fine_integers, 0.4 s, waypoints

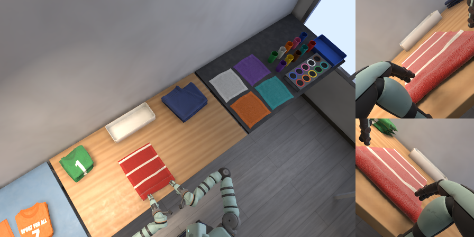R 532 -89 840, 26 10 -96, 97 -1 26, 81, tips 13 -11 103, 18 89 104, 4 90 105. L 549 76 841, 25 -11 -96, -96 6 -26, 81, tips 13 11 103, 18 -89 104, 3 -90 105. Base. Camera 385 121 2662, 28 -28 -92, -61 -79 5
53237,-8921,83984,21188,21281,3809,8060,1313,-1054,10308,1789,8912,10413,397,9035,10471,54947,7642,84130,-20503,22014,-3933,8060,1272,1056,10323,1792,-8889,10432,326,-8975,10486,0,0,0

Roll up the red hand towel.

54029,-8943,83438,21247,21332,3707,8060,1301,-1069,10301,1753,8966,10378,391,9013,10475,55727,7603,83596,-20575,22072,-3840,8060,1326,1034,10284,1795,-8891,10362,317,-9020,10529,5679,6,16
